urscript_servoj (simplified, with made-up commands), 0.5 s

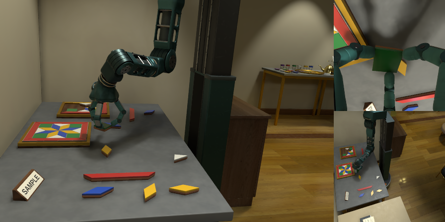R joints -44 0 100 -40 -102 -91, 337 151 73, 0 1 -100, -60 80 1, 47, tips 0 -33 143, 28 16 139, -27 15 139. Torso joints 802. Base. Camera 420 1167 419, -28 -92 -27, -96 27 7
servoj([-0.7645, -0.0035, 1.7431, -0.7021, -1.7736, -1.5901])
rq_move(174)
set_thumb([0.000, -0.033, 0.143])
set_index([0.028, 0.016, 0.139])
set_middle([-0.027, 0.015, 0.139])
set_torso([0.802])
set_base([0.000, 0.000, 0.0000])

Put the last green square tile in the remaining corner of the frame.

servoj([-0.3031, 0.0034, 1.7887, -0.7109, -1.7307, -1.7242])
rq_move(199)
set_thumb([0.000, -0.028, 0.142])
set_index([0.019, 0.011, 0.135])
set_middle([-0.020, 0.011, 0.135])
set_base([0.000, 0.000, -0.0001])
